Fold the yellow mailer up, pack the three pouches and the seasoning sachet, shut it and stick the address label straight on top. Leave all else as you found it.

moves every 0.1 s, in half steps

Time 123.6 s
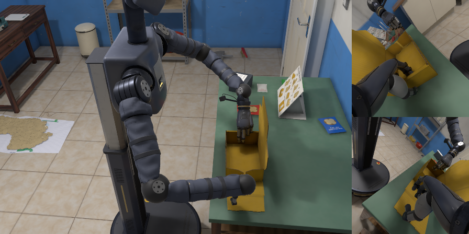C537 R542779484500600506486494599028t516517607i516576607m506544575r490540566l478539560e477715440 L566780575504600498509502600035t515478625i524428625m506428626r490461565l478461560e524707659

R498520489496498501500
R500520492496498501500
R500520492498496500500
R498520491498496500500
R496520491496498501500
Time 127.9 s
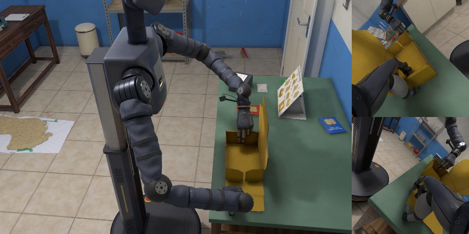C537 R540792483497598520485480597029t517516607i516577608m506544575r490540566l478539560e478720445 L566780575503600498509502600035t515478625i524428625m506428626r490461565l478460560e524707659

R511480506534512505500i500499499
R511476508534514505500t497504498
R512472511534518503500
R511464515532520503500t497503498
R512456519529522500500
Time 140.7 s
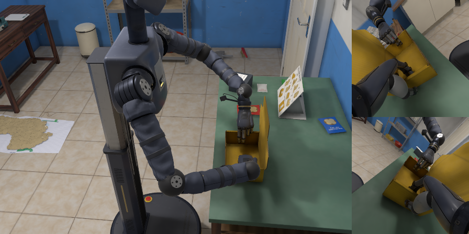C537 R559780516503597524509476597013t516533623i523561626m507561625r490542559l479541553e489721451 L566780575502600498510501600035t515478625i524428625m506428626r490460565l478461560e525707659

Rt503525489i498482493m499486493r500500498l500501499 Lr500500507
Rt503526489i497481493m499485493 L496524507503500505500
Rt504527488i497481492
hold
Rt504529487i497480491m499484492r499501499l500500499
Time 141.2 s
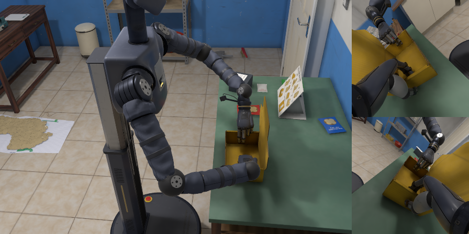C537 R559780516503597524510476597012t516534623i524560626m507561625r490543557l478542552e489722451 L566780575503600499510501600035t515478625i524428625m506428626r490460565l478461560e525707659

hold
Rt503525490i496483494m498487494r500500499
R504500499500500502500t501511497i498494498m499495498r500499500
R504500499498500502500t500499500i500501500m500501500l500500501
R504502503485500501500t500498500i500503500m501503500
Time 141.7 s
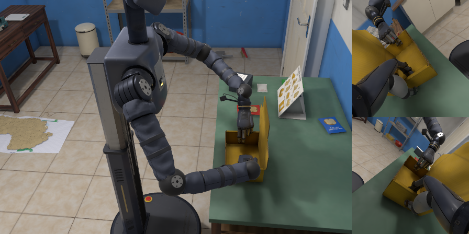C537 R559780516502597523510477597013t516533624i525561626m507561625r490543556l478542551e489721451 L566780575503600499510501600035t515478625i524428625m506428625r490460565l478461560e525707659

R504506509473500504500t500497500i500503500m500503500
R506506511466500505500t500497500i500503500m500504500
R505508513464500505500t500497500m500503500
R504510511462500504500
R504508511463500502500t499498501i499496500m499497500r500498508l501497507
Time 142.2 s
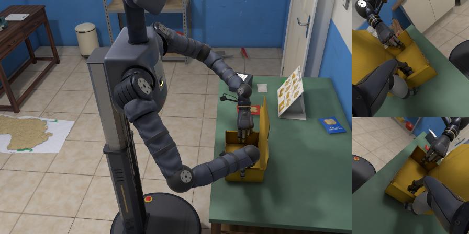C537 R559782517499600492510508599022t516528624i525565626m507566625r490542557l478542552e497718453 L566780575503600499510501600035t515478625i524428625m506428626r490461565l478461560e525707659

R504508511465500503500t499498501i499493500m499495500r500498510l501497508
R504508509464500505500i499493499 Lr499499507
R505508507466500505500i500498499m500495500
R505508503469500502500m500495500
R504508501479500502500t501513497i499494498m500496498r500500499l501500499
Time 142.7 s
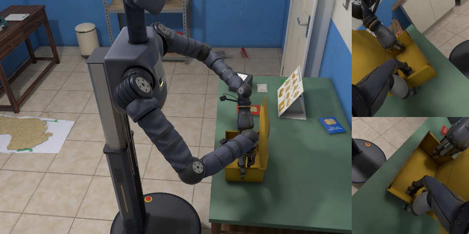C537 R559783518496592462510538592025t515521625i524561625m507562626r490540566l478539560e506717461 L566780575503600499509501600035t515478625i524428625m506428626r490460566l478461560e525707659

Rt502529492i498488497m499490495r500500497l501501497
Rt504542484i497483494m499484492
Rt503537486i496482493m499483492r500500497l501500497
R503504505502500500500t503526489i496485493m499490495r500500497l501500498 Lr500499507
R502502502508500500500l501500498
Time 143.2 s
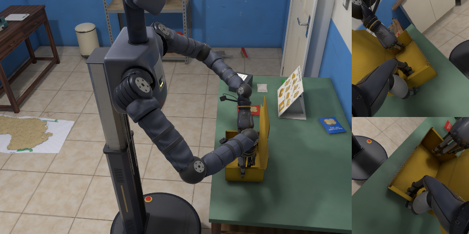C537 R559783517496592460510540591007t516534622i522555624m506556623r490540562l479539556e506717461 L566780575503600499509501600035t515478625i524428625m506428626r490461565l478461560e525707659

R502500498516498499500m499489495r500500497l500500498
R503498495523498499500
R502496492527500497500t503527489i499483493m500488494r500501497l500500498 Lr501499507
R502494490529502498500
R503494486533502497500t503529487i498487494m499491495r500501498l500501498
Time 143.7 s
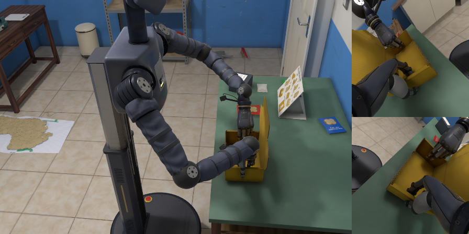C537 R559782517498598480509520598004t516533623i526552624m507552622r490543559l479539553e500718455 L566780575503600498509501600035t515478625i524428625m506428626r491460565l478461560e525707659

R503494486535502497500t502531486i495489495m498493496r500501498
R503494486535502497500
R503494484539502498500l500501499
R503494484541504498500t503531486 Lr499499507
R503494486539504498500t503533485i496485494m500490495l500501499
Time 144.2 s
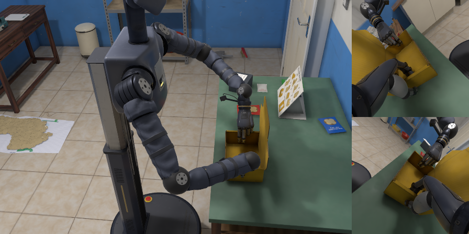C537 R559780517502599512508488599004t515533623i524552624m505552622r490545558l478541551e492720451 L566780575503600499510501600035t515478625i524428625m506428626r491460565l478460560e525707659

R502496488529504498500m500489495
Rt503533485
Rm499488493
hold
hold
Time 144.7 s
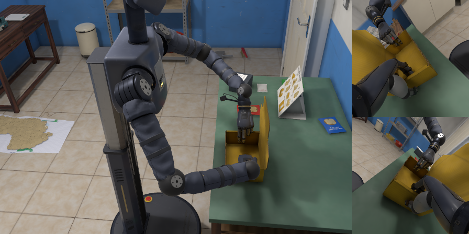C537 R559780516503597523509476597004t514534624i523552625m501553624r490545558l478541551e489721451 L566780575503600499509501600035t515478625i524428625m506428626r490460565l478460560e525707659

hold
R503498495t503530487i497486493r500499499
R505498497500502502500t501523492i498490496m504491495 Lr499499506
R505502497489502504500t500518494i499492497m504493496
R504506499476502505500t500514496i499494498m503495498
R504508501471502504500t499512497i499494498m501496498r500499499e526480495
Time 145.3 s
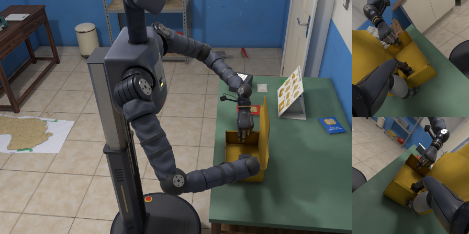C537 R559780516502599515510485598005t514534624i524553626m505554624r490545557l478541551e491720451 L566780575503600499509501600035t515478625i524428625m506428626r490460565l478461560e525707659

R502510502471500504500t499509497i499495498m501497498r500499499 Lr500499507
R502514498481500504500t498508498m500497499
R503518496t498507498i499496498m500498499
Rt498506498i499496499
R501516494i499497499m500499500r500499501l501500501
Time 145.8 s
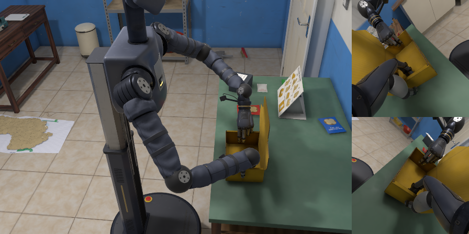C537 R559781516501600501510499599006t514533624i524553626m506554624r490544555l478541550e495718451 L566780575503600499509501600035t515478625i524428625m506428626r490460566l478461560e525707658

Rt499506498i499496499
Rt499505499r500499502l501500502
Rt499504499i499497499l500500501 Lr500500506
R501522494t500501500i500499500m500499500r500500501
R501528494t500499500i500501500m500501500r500501500l500500499
R501530494t500498500i500502500m500502500
R500532492t500497500i500504500m500504500r500500501
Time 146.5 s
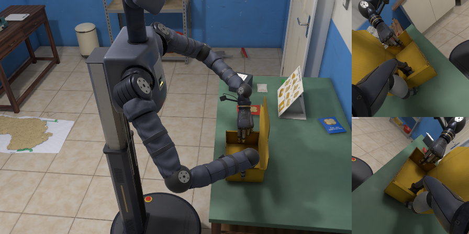C537 R560782517502600501510499600009t514530625i524554626m506555624r490544554l478541551e495718452 L566780575503600499509501600035t515478625i524428625m506428626r490460566l478461560e525707658

Rt500497500i500505500m500505500
Rt500489500i500517500m500514501r500498506l501498502
Ri500515500m500513501r500498508l501498505
Rt501495500m500510501r500498513l501499504
Rt501501499r499498514l501500506
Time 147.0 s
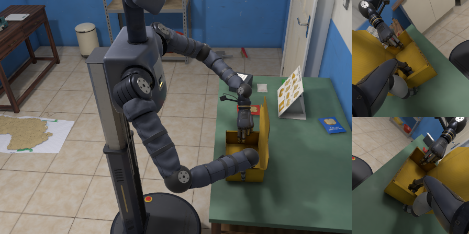C537 R560782517503600501510499600036t514520625i524571626m506570625r490542555l478539554e494718452 L566780575503600499509501600035t515478625i524428625m506428626r490460566l478461560e525707658

Rt501502500r499499514
R500532492t500501500r499500513l500500504
Rr500500513 Lr501501505
Rr500501513
R499534494498500510500r500501514
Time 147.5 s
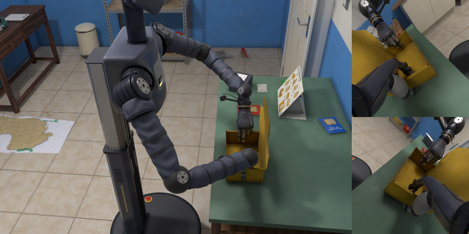C537 R560781516504600501510499599036t515521624i524572626m506572625r490539560l478539559e494718451 L566780575503600499509501600035t515478625i524428625m506428626r491461566l478460560e525707658

Rr500501515
Rr499502516
Rt500498500i500502500m500503500r499503516 L496524509t500503500i500498500m500498500
R501532496r499504517 L496522509r499500504
R500528498 L496520509i500498500
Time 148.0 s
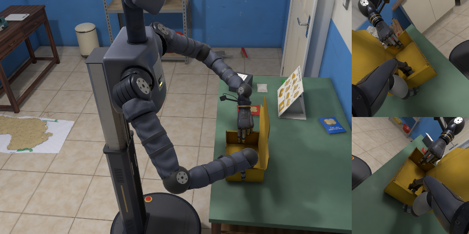C537 R560780516505600501510499599039t515520624i524574626m506574625r490538564l478539560e494718451 L566780575502600499509501600039t515480625i524427625m506427626r491461567l478460560e525707658

R500524498r499506516 L496516507
R500520500r499507515 L496514507
R502516502 L496512507
R499514504 L496508507r500499502
R499510504r500504511 L498506508
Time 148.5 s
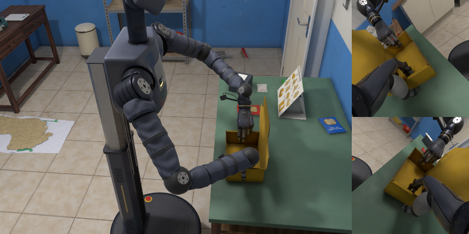C537 R560779515503600501510499599040t515520624i524574626m506574625r489541570l478539560e494717450 L565779576501600500510500600040t515481625i524426625m506426626r490460568l478460560e525706659

R498502502r500503509 L499500506r500500501
R498478502r500502508 L499476504
R500454502r500502503 L500448502500502502500r500500499
R502434500r501498493 L500432500r500500498
R497432495500502500500t500496500i500504500m500503500r500497489 L497432504500498500500t500503500i500496500m500496500r500500498
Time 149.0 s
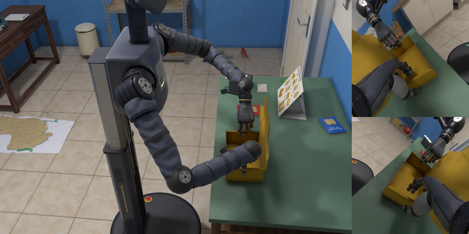C537 R560770516500600500510500600040t515520624i524574626m506574625r490543576l478539560e495714448 L565770577500600500510500599040t515481625i524426625m506426626r490460568l478460560e525702662

R491440476502516500500t500488500i500512500m500512500r500497491 L495442525498484500500t500512500i500488500m500488500r500500498
R483448454504530499500t500480500i499520500m500520500r500499495 L494450550496470499500t500520500i500481500m500480500
R479452443504536499500t500478500i499524499m500524499 L492454560496464499500t501522500i500476500m500476500e454456566
R479452443504536499500t500481499m500520500r500500499 L489454561496464499500t500520498m500480499e452452562
R479454443504536499500t500488498r500500499 L492454560496464499500t500512498i500492499m500488499
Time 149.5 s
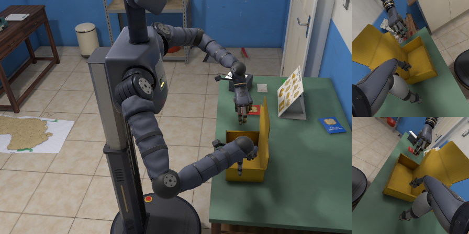C537 R556755504502600503535497594093t515493624i523602625m506602625r490540567l478539560e484706435 L564755588502600497485503599094t515507625i524397625m506398626r490460566l478460560e516692676

R479456443504536499500i500504499 L492454560494464501500i500497499
R481454443504536499500 L494454560494464501500
R481454443505536497500 L491454562496464499500
R479454443505536497500 L491454562496462499500
R480456447504534499500 L492456556496466499500
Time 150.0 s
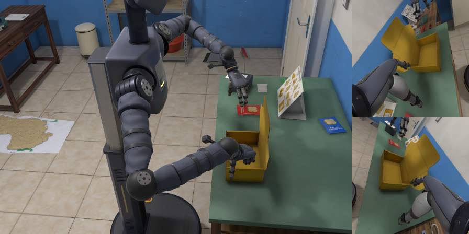C537 R550742489506600506564492576096t515488623i523606624m506606626r490540566l478539560e467691424 L562742605504600493452508587096t515512623i524395624m506394625r490460566l478460560e500678689

R488472467502522500500 L495472534498480500500
hold
hold
R504504499
hold
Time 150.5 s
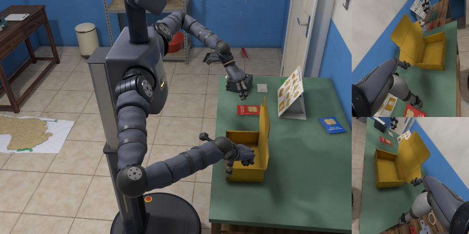C537 R549739484506600506571491569096t515488623i523606624m506606626r490540566l478539560e463686422 L561739609505600493444509583096t515512623i524395624m506394625r490460566l478460560e496673691

hold
hold
R498500502
R496498501 L498500500
R494498501 L496500501
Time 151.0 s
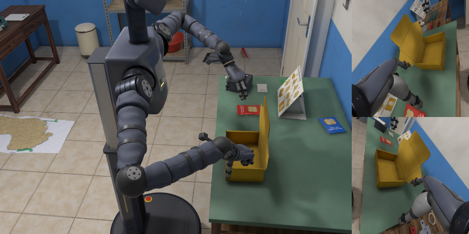C537 R549739485506600506571491570096t515488623i523606624m506606626r490540566l478539560e463685422 L561739609505600493444509583096t515512623i524395624m506394625r490460566l478460560e496673691

hold
hold
L500500500
hold
hold
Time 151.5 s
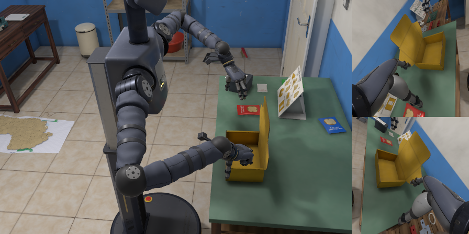C537 R548738485506600506571491570096t515488623i523606624m506606626r490540566l478539560e462685421 L561739609505600493444509583096t515512623i524395624m506394625r490460566l478460560e495673691

hold
hold
hold
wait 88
R500510500e500502498 L500508500e500508500
R500524500e500518498 L500524500e500522500
